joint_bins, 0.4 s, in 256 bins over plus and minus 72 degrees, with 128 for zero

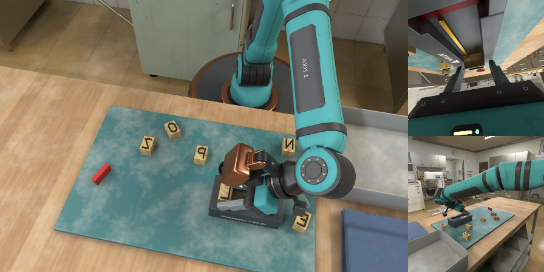R joints -18 13 94 -47 87 111, 765 55 77, 7 -75 -66, 99 10 -1, 58. Camera 1080 99 745, -54 -17 -82, -30 95 1

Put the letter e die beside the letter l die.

126 123 130 125 120 117 134
